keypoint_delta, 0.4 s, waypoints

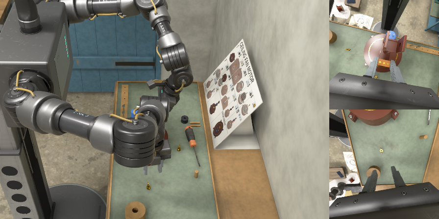R -1 1125 894, 0 100 0, 97 0 22, 39. L 1 1081 1129, -43 90 -1, -4 0 100, 33. Base. Camera 1294, 2 69 73, 100 -4 0

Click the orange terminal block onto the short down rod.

R500500502500499499500499499 L497507500499499494498499504
